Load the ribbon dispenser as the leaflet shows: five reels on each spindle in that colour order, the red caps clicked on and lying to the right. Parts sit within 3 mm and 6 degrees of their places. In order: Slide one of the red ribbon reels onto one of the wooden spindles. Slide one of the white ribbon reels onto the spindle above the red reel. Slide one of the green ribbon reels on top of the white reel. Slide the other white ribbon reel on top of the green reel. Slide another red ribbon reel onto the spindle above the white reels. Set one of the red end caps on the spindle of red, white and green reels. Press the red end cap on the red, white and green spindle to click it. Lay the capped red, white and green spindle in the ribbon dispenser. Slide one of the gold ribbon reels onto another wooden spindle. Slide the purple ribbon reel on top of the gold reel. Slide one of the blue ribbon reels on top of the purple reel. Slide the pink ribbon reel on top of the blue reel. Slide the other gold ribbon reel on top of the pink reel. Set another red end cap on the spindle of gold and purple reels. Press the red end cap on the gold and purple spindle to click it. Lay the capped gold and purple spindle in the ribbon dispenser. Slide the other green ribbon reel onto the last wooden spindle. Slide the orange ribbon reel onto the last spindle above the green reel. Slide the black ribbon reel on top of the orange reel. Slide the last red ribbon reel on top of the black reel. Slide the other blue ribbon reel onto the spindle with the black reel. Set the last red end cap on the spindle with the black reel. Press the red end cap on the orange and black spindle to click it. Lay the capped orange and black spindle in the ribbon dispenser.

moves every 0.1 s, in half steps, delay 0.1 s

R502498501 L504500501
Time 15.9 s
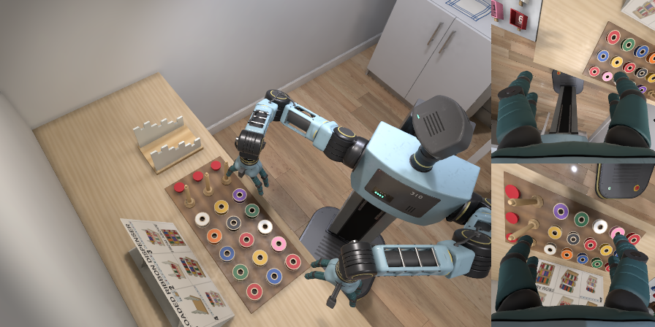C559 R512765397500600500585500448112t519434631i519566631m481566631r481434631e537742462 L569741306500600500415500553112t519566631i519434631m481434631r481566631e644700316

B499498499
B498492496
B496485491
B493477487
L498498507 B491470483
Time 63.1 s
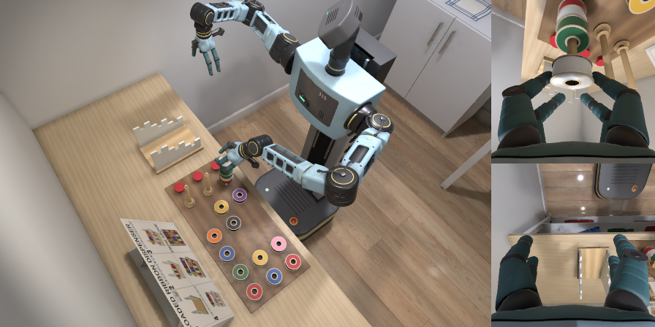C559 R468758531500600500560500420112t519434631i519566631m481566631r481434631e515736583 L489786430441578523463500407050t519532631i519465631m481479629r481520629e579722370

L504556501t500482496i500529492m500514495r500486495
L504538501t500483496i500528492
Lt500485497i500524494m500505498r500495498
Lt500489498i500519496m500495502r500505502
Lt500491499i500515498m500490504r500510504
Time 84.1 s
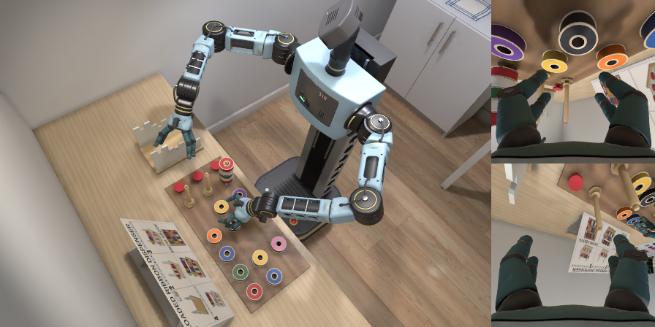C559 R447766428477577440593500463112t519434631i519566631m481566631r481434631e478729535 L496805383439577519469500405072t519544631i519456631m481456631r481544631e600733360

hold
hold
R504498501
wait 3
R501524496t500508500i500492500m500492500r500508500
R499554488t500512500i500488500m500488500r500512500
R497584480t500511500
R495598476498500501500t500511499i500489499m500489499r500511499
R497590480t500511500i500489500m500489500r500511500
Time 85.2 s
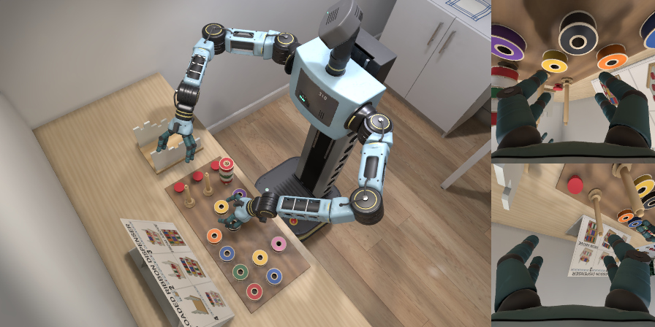C559 R446773426477577441593500463095t519445631i519556632m481556632r481444632e478732533 L496805383439577519469500405072t519544631i519456631m481456631r481544631e600733360

R498576484t500511500i500489500m500489500r500511500
R498572484t500511500i500488500m500488500r500512500e499524473
R497584480t500504500i500494500m500494500r500506500e499526467
R495602474t500515499i500478498m500478498r500522498
R494612471t500503500i500496500m500496500r500504500
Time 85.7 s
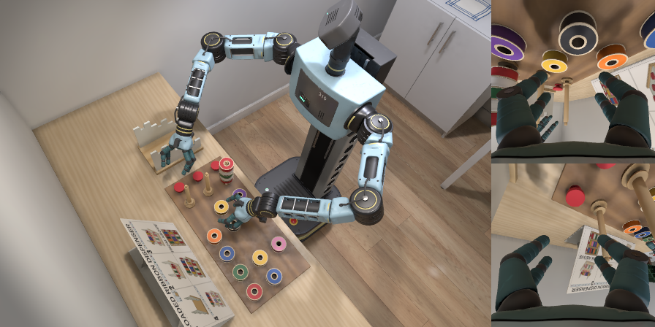C559 R445789422477577440593500464068t519459631i519543631m481543631r481457631e478738528 L496805383439577519469500405072t519544631i519456631m481456631r481544631e600733360

R494602472t500515498i500479497m500479497r500521497
R496582478t500496500i500506500m500506500r500494500
R498550486
Rt500492501
hold
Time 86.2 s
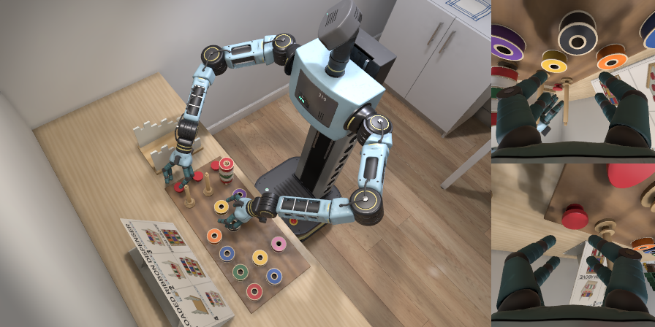C559 R444810416477577440593500464050t519466631i519532631m481532631r481468631e479746520 L496805383439577519469500405072t519544631i519456631m481456631r481544631e600733360

hold
hold
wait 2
R503516497
R506532492
R506542492
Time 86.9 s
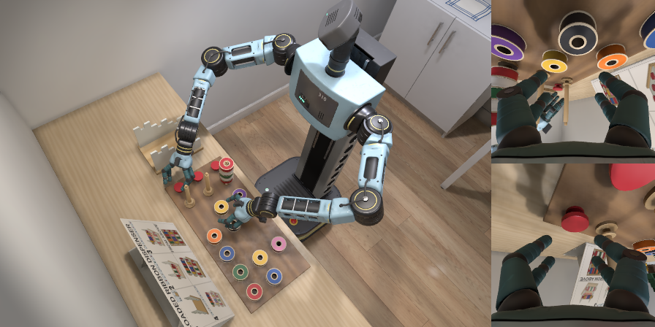C559 R443811416477576440593500463059t519462631i519538631m481538631r481462631e479747519 L496805383439576519469500405072t519544631i519456631m481456631r481544631e600733360

R503538497
R502526499
hold
hold
hold
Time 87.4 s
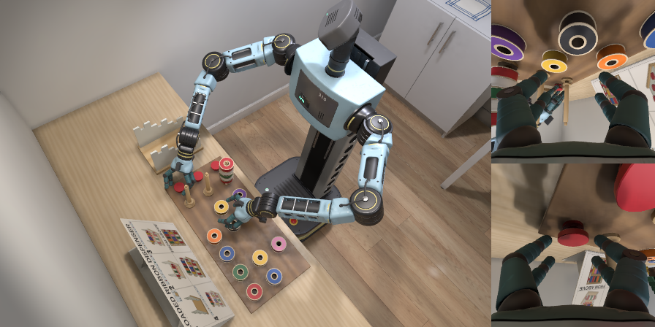C559 R444819415477576440593500463059t519462631i519538631m481538631r481462631e480750516 L496805383439577519469500405072t519544631i519456631m481456631r481544631e600733360

hold
Rt500512500i500488500m500488500r500512500
hold
Rt500512500i500488500m500488500r500512500
Rt500508500i500488500m500488500r500512500
Rt500504499i500495499m500496499r500504499
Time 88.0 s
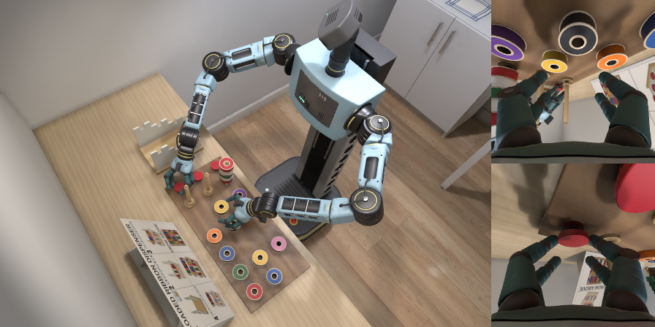C559 R444819415477576440593500463040t519473632i519529631m481527631r481473631e480750516 L496805383439576519469500405072t519544631i519456631m481456631r481544631e600733360

Rt500510497i500485496m500488497r500512497
R502500501t500517494i500475491m500482492r500518492
Rt500518494i500473490m500480492r500520492
R500484500t500520494i500470489m500483493r500517493
R494458500500498500500m500491497r500509497
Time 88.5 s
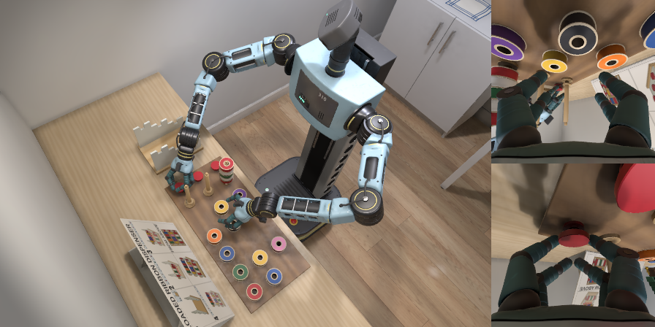C559 R444819415477576440593500463037t519475631i519528631m481507625r481493625e480750516 L496805383439576519469500405072t519544631i519456631m481456631r481544631e600733360

R492424500500496500500m500495498r500505498
R496394501501494502500e488450516
R512378505500492500500
R534372509500490500500
R551386513500488500500
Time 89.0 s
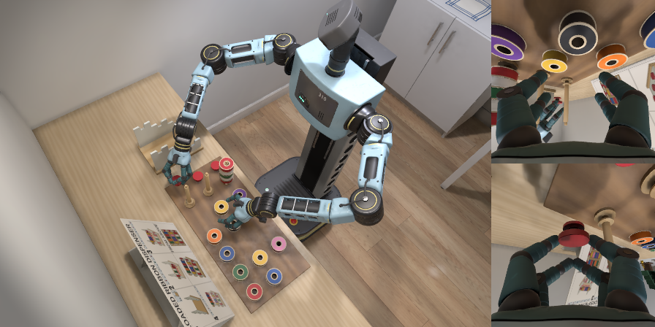C559 R443804415478576439594500466037t519475631i519528631m481506625r481494625e478743519 L496805383439576519469500405072t519544631i519456631m481456631r481544631e600733360

R563408516500488500500
R563432516500490500500
R556450514500492500500
R562458514500492500500
R578456520499490498500
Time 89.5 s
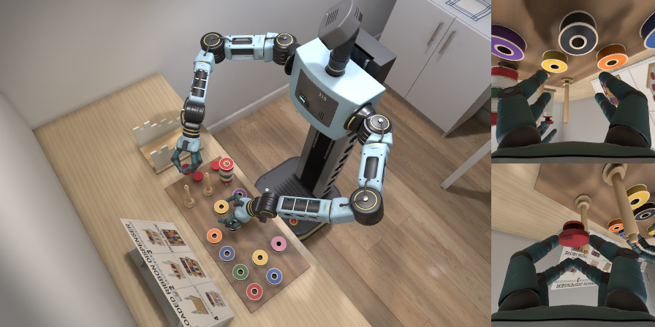C559 R455785417482576438596501473037t519475631i519528631m481506625r481494625e478736527 L496805383439576519469500405072t519544631i519456631m481456631r481544631e600733360

R598450525499490498500
R616448528500490500500e502474531
R625454530500492500500
R629462530502494499500
R618472529
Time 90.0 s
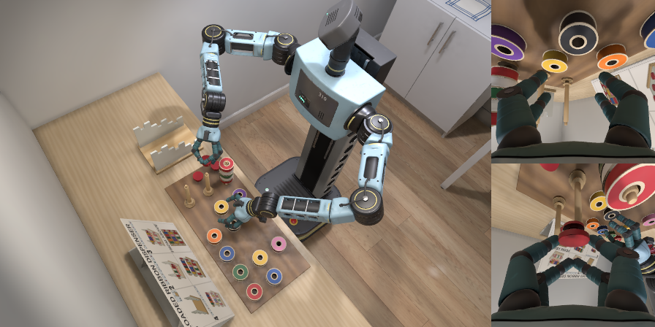C559 R476775422485576437598501478037t519475631i519528631m481506625r481494625e478732533 L496805383439576519469500405072t519544631i519456631m481456631r481544631e600733360

R598482525
R567490517499498498500
R538494510
hold
hold
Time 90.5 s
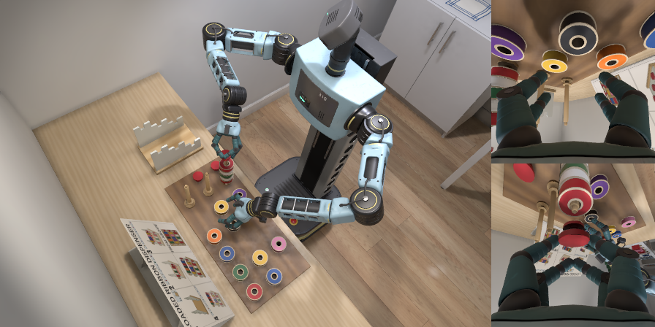C559 R492772426487576437598500480037t519475631i519528631m481506625r481494625e478731535 L496805383439576519469500405072t519544631i519456631m481456631r481544631e600733360

hold
hold
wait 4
R502516499501500498500
R500532500
R501540502
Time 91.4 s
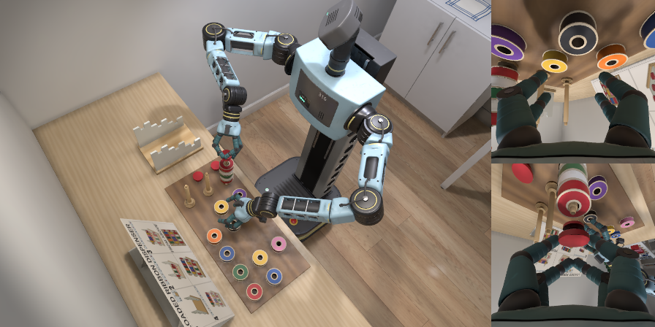C559 R492773426488576437598499480037t519475631i519528631m481506625r481494625e478731535 L496805383439576519469500405072t519544631i519456631m481456631r481544631e600733360

R501534502
R501528502
R502526501
hold
hold
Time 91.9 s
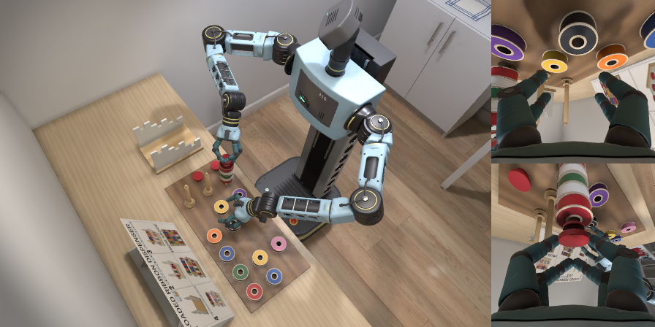C559 R492780426488577437598499480037t519475631i519528631m481506625r481494625e478734534 L496805383439577519469500405072t519544631i519456631m481456631r481544631e600733360

R501502502
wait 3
Rt500514496i500477492m500496498r500504498
Rt500505499i500492498m500499499r500501499
Rt500499500i500501500m500501500r500499500
Rt500497500i500503500m500503500r500497500
Rt500495500i500505500m500505501r500495501
Rt500487500i500512500m500522504r500478504
Rt500490500i500509500m500524505r500476505
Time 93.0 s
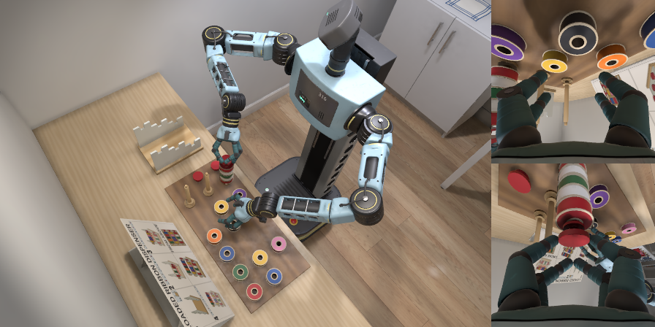C559 R492781426488577437598499480043t519472631i519531631m481509625r481491625e478734535 L496805383439576519469500405072t519544631i519456631m481456631r481544631e600733360

Rt500495500i500503500m500522504r500478504
Rm500513502r500487502
Rm500507501r500493501
hold
hold
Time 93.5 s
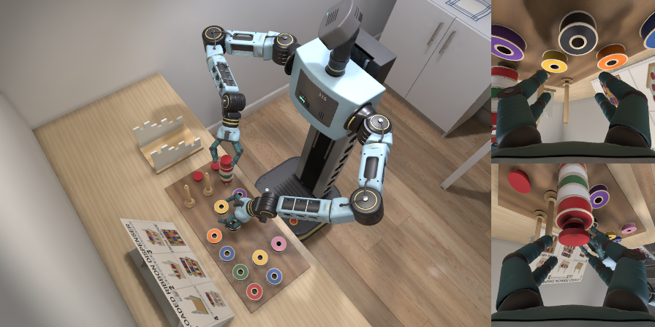C559 R492781426488577437598499480058t519463631i519537631m481533630r481467630e478734535 L496805383439576519469500405072t519544631i519456631m481456631r481544631e600733360

R502494501
R501478502m500501500r500499500
R493460504
R475460507
R457474510
R455498510
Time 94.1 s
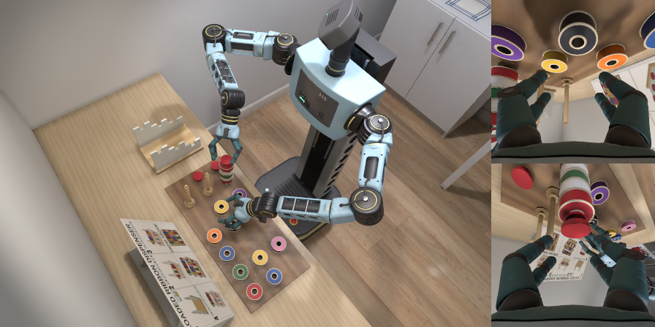C559 R490776426488577437598499480057t519464631i519537631m481535631r481465631e479733535 L496805383439576519469500405072t519544631i519456631m481456631r481544631e600733360

R463516508
R479524506
R490522503500500500500
R498520501
R500520500i500499500
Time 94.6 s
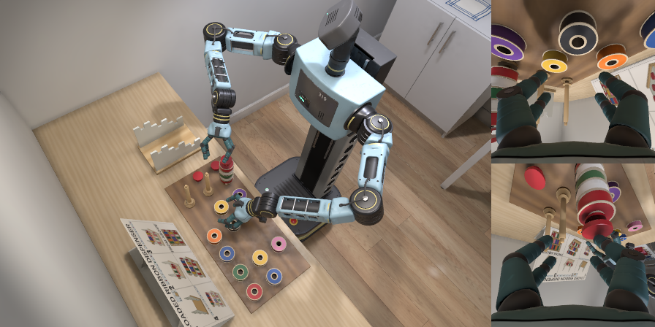C559 R483778428488577437598499480057t519464631i519537631m481536631r481464631e479733538 L496805383439577519469500405072t519544631i519456631m481456631r481544631e600733360

R500520500
hold
Ri500498501
hold
Ri500497501
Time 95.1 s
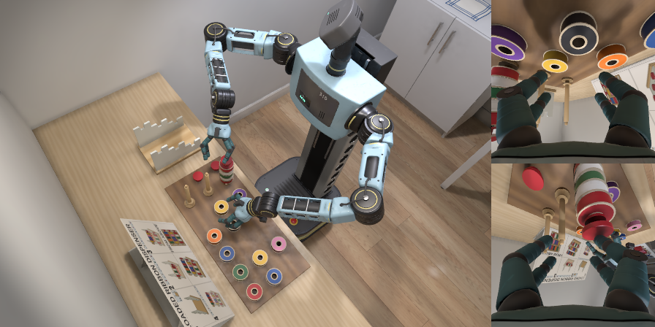C559 R483779428489576436598497480058t519464631i519538630m481536631r481464631e479734538 L497805383438576519469500405072t519544631i519456631m481456631r481544631e600733360

hold
R502506499t500489500i500509501m500512500r500488500
R504492501i500511501e498490494
R514484504499500504500t500491500i500513501m500510500r500490500e500488500
R528482511497500505500i500510501
